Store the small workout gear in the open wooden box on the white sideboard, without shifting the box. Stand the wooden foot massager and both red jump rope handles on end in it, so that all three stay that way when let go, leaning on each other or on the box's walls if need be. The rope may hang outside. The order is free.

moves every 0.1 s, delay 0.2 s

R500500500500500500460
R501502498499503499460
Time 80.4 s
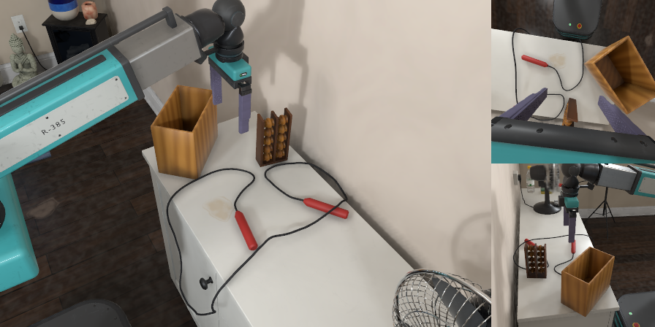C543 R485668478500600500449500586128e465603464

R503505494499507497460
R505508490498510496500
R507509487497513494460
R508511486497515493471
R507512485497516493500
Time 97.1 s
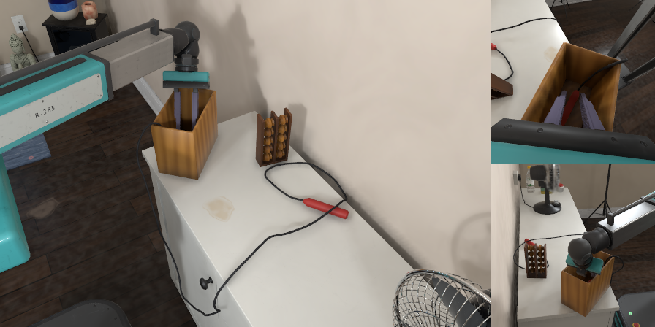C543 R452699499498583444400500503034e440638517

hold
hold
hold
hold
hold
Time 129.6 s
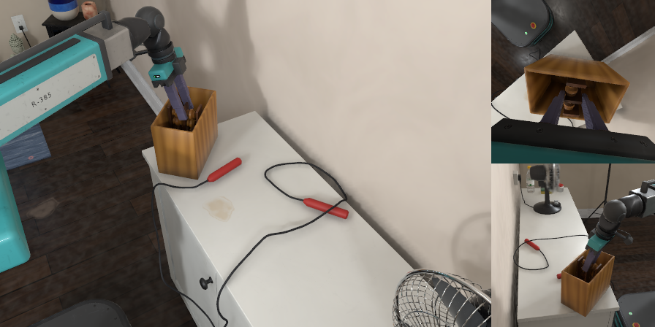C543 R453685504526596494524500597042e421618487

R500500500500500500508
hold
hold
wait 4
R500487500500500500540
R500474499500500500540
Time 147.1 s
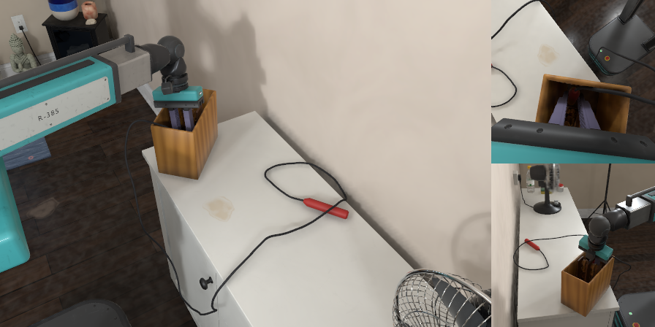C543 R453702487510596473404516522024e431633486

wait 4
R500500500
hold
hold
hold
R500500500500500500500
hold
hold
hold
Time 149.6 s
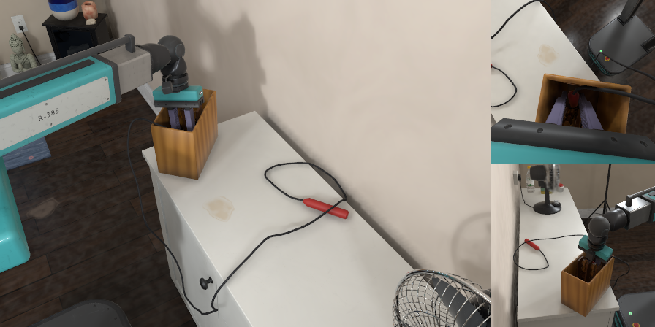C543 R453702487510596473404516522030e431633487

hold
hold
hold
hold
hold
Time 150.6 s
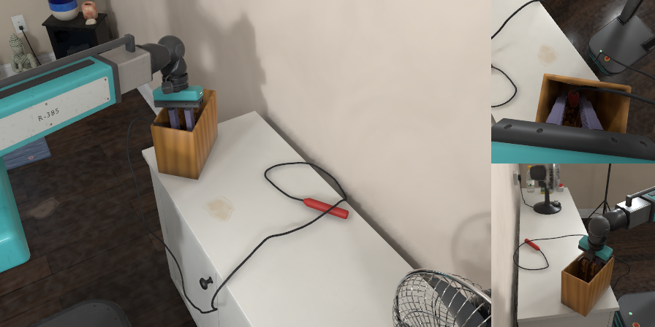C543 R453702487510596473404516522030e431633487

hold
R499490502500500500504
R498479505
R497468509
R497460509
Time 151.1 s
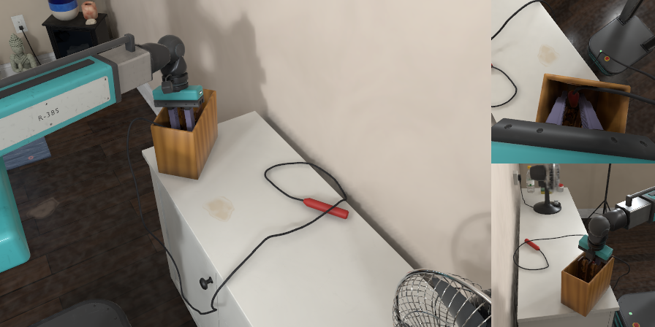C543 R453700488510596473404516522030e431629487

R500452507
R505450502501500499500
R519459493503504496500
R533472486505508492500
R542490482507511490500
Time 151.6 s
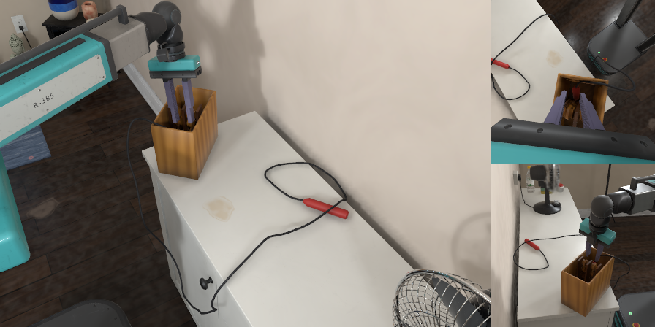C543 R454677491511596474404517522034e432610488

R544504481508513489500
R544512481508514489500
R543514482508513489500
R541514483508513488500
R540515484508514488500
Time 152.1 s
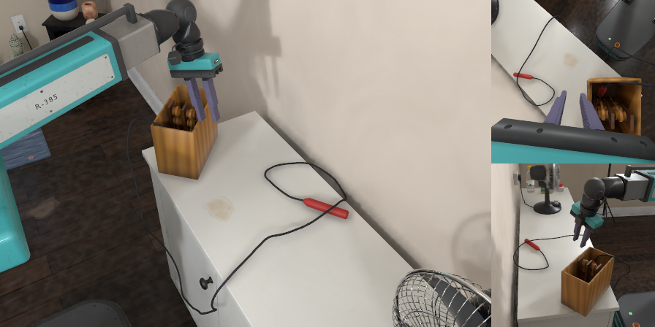C543 R476675481523596483416529546034e443611474

R539516485507514488500
R538517485507514489500
R537517485507514489500
R536517486507514489500
R535518487507514488500
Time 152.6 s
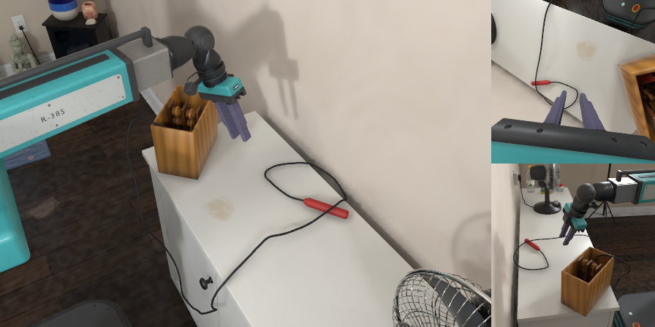C543 R496684473539591488437536569034e451621464

R534518486508514488500
R533517487508514489500
R533517487508514489500
R532517487508514489500
R529516487508514489500
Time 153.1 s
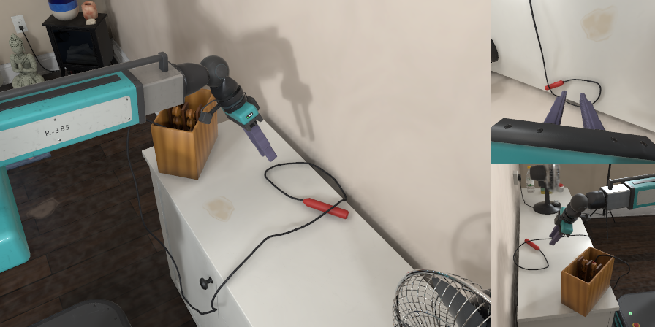C543 R515693465553584488465535587034e458633459

R527515488508513489500
R525513489508513489500
R523512489508514489500
R521512489508514489500
R519510490508513489500
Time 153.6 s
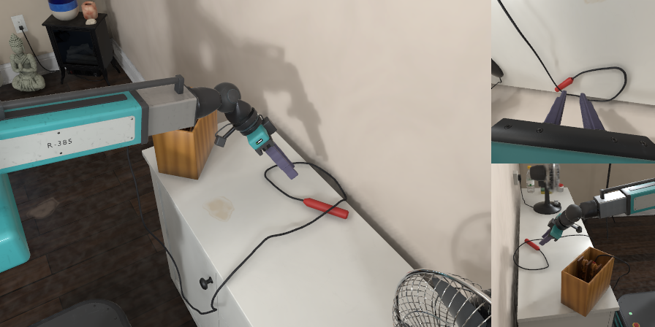C543 R530701459565574485495525597034e464646456

R515508490508512490500
R511506492507511490500
R508505493506511491500
R506504495505510492500
R505503495504508493500
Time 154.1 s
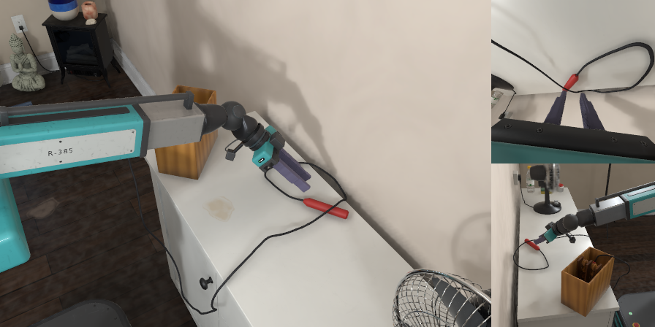C543 R538706454574564478520510597034e466656456

R504503496504506495500
R503501496503505496500
R501500498501503497500
hold
R500500500
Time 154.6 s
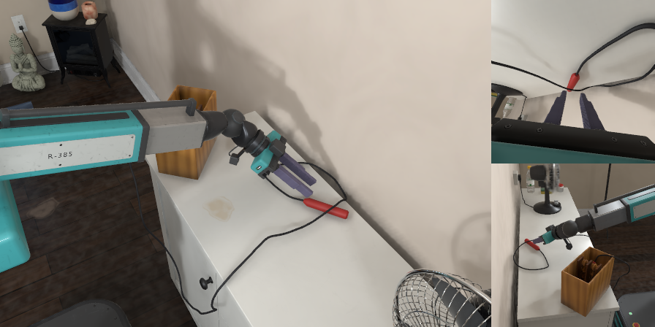C543 R540707452577557473533500594034e466660458

hold
hold
R502510499500500500521
R504520498
R506524498
R505522499
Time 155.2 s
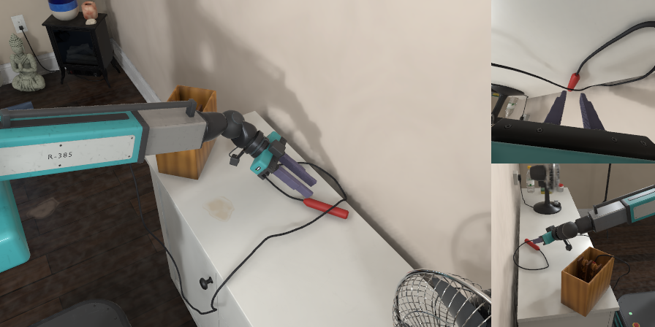C543 R540710451578557473533500594034e467664458

R504520499
R503517499
R502510499
hold
R500500500
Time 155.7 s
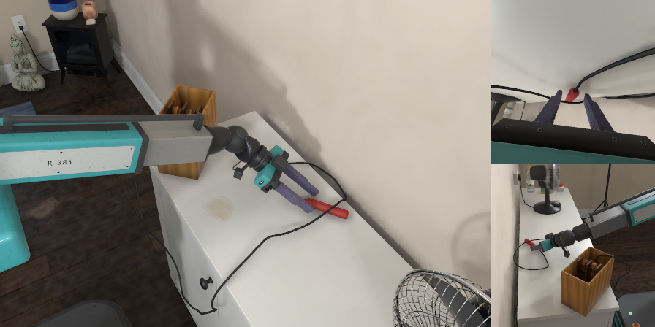C543 R543721451578557473533500594055e469672457

R500499500500501500500
hold
R500500501
R500500501500500500460
R500500500500500500460
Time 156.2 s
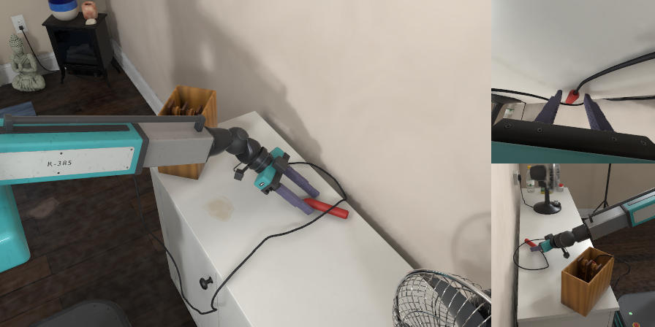C543 R543721451577557472534500594055e469672458

R500500500500500500460
hold
R500500500500500500460
hold
hold
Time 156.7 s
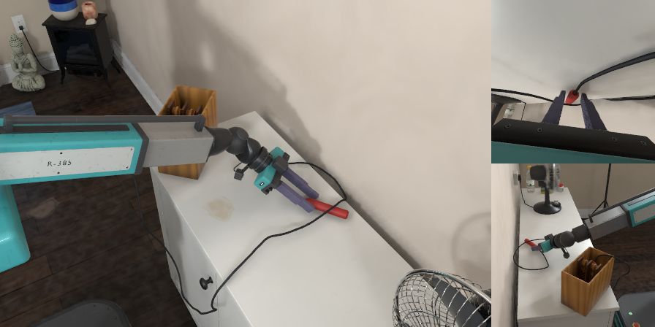C543 R543721451577557472534500594025e469672458

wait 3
R491491503
R482480506500499501500
R475469507498498503500
R473464505495497505500
R474462503492494508500
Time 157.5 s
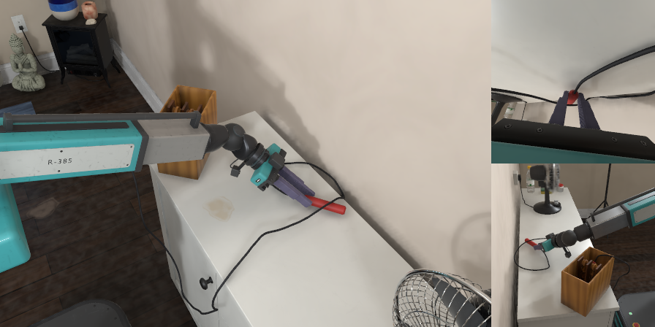C543 R538715452577558473533501594024e463665459

R477462500490491510500
R479463498489490511500
R481464497489490511500
R481465498489490511500
R481464498489489511500
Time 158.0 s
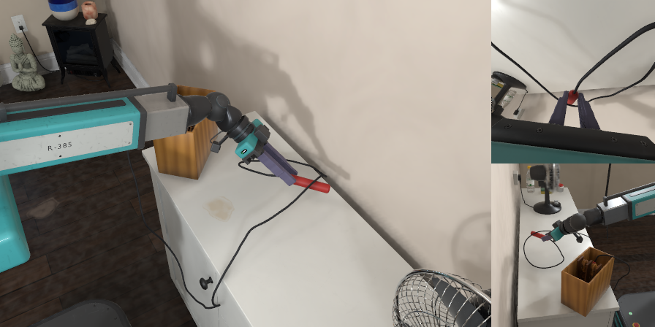C543 R525696453571565473518520596024e455643457

R481464497489489511500
R481464497490489511500
R480466498490488511500
R479467500491488512500
R479470501491488512500
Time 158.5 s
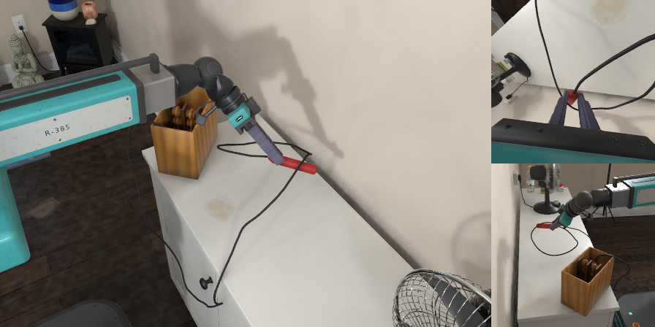C543 R515677452562574473492539592024e451622455

R478472503491488511500
R476475505491487511500
R474477506492487511500
R473481509493487511500
R472483511493487511500
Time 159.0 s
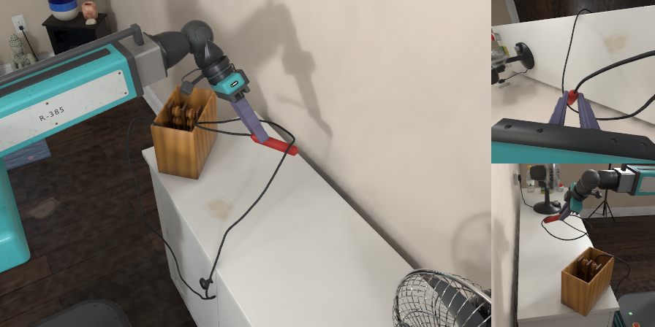C543 R502662453551582474463549579024e446606456

R471486513493487511500
R469488514493487511500
R468492517494486512500
R467494519494486512500
R465497520495486511500
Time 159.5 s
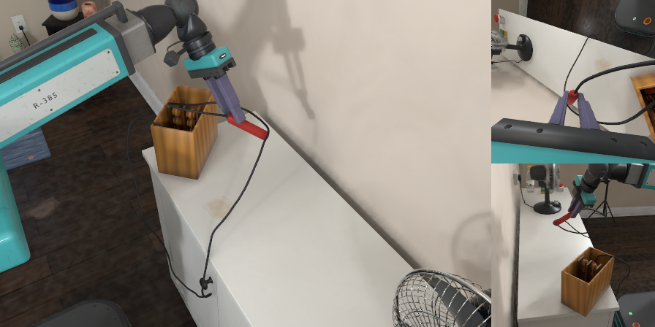C543 R486654459540588474436547560024e439597462

R464498522495486511500
R463499522496485512500
R464499522496485512500
R465499522497486511500
R467499521497487510500
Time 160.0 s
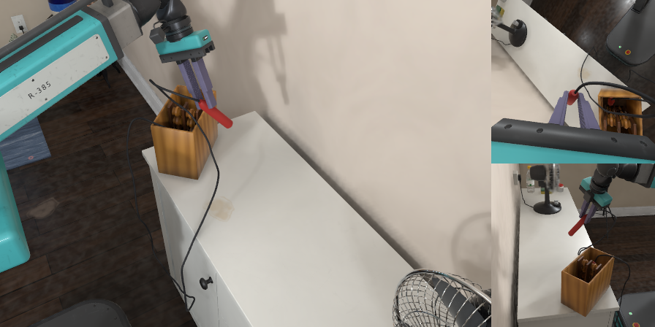C543 R468653471529593475414536536024e430593471

R470500519498488510500
R473500517498488509500
R476499515499490508500
R478498513499491507500
R482499511499493506500
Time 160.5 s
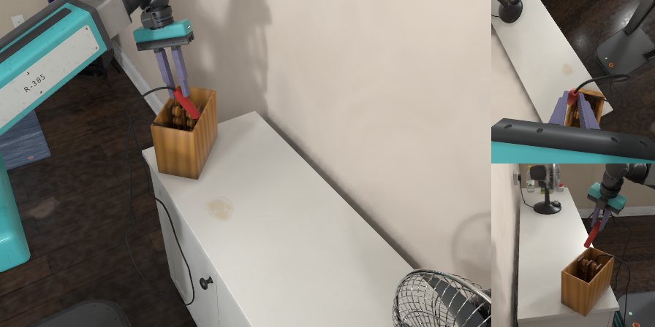C543 R452652481518595476403522512024e424591479

R486500509499494505500
R492500505500496503500
R497499502
hold
hold
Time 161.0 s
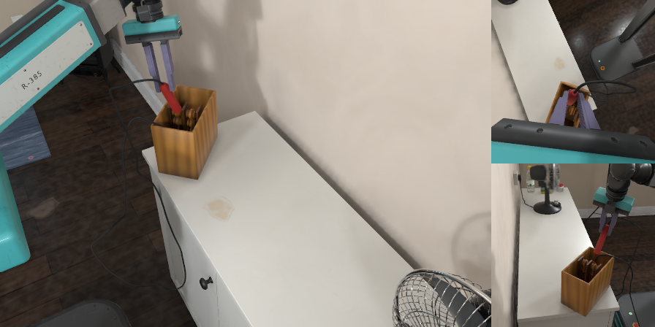C543 R444652485513596477401514502024e421591481

hold
hold
hold
hold
hold
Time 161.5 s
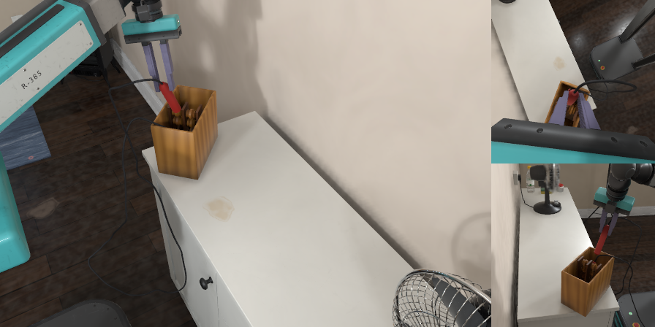C543 R444652485513596477401514502024e421590481

hold
hold
hold
hold
hold
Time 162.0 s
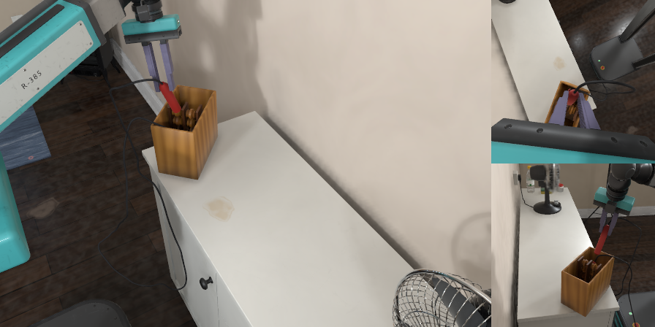C543 R444652485513596477401514502024e421590481

hold
hold
hold
hold
hold
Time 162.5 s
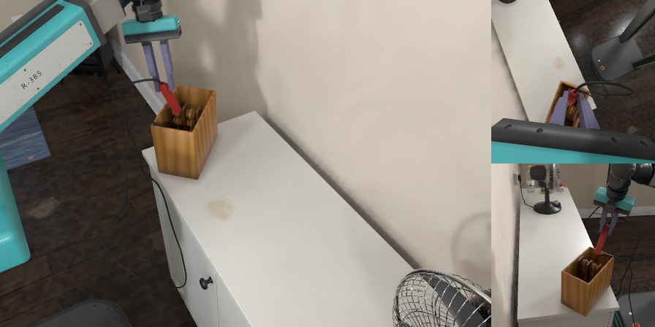C543 R444652485513596477401514502024e421590481

hold
hold
hold
hold
hold
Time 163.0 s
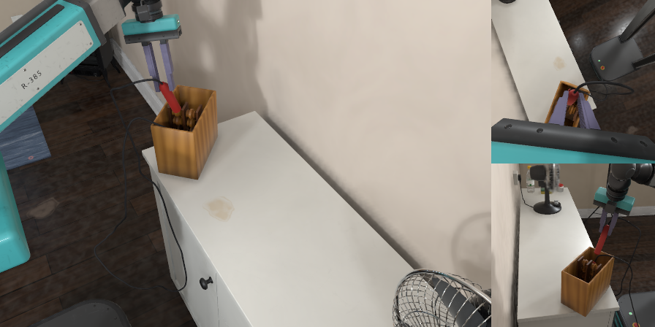C543 R444652485513596477401514502024e421590481

hold
hold
hold
hold
hold
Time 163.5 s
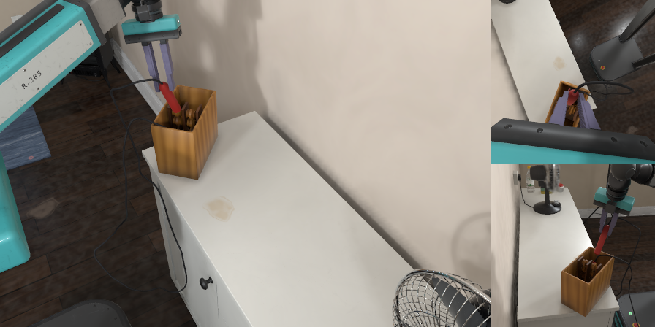C543 R444652485513596477401514502024e421590481

hold
hold
hold
hold
hold
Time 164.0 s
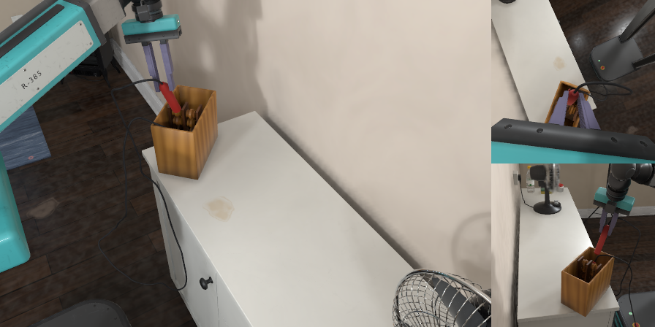C543 R444652485513596477401514502024e421590481

R500513503497500502500
R500527505494500505500
R501535508492500507500
R501537508493500507500
R500538507494502508500
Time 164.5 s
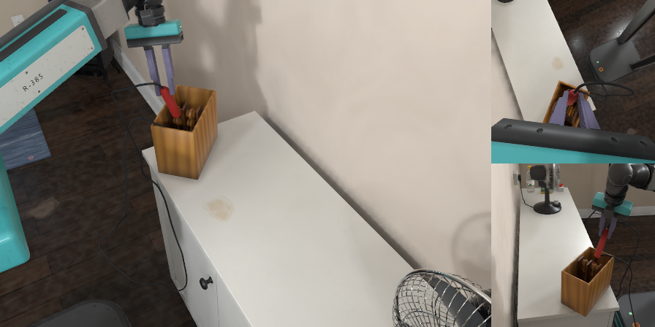C543 R444659487509595471400510501024e425599488

R499538505496504509500
R498536504499506509500
R498533502502508509500
R498532500503509508500
R498532499504508507500
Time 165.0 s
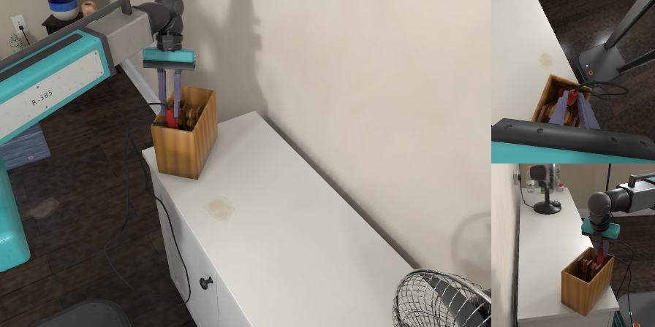C543 R444679490492593464400494507024e436616494

R499531498504506504500
R499527498503504501500
R500522498502503499500
R500517498502502499500
R500510499
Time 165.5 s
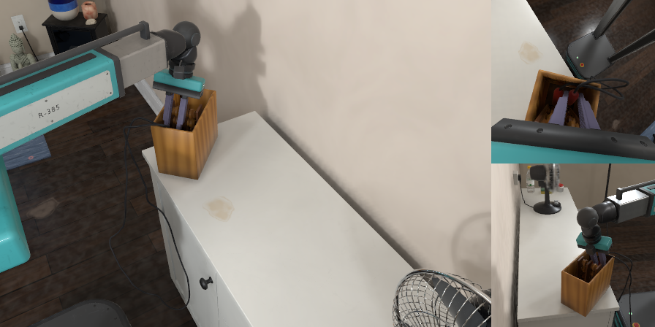C543 R443695489481594471403486518024e441629490

hold
hold
hold
hold
hold
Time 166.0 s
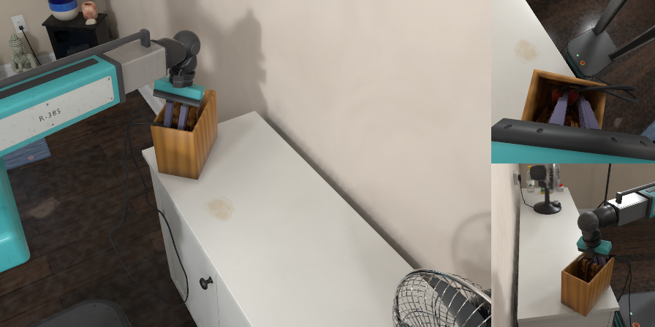C543 R443698489481594472403486519024e441630489

hold
hold
hold
hold
hold
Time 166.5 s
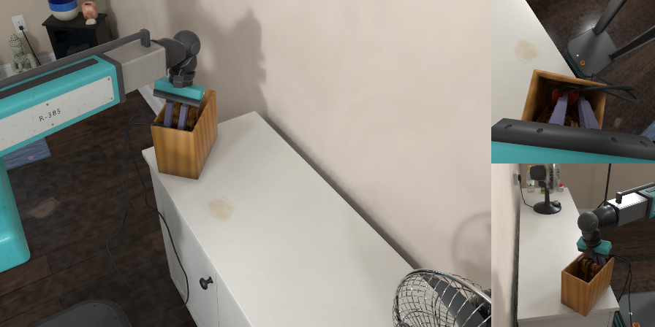C543 R443698489481594472403486519024e441630489

hold
hold
hold
hold
hold
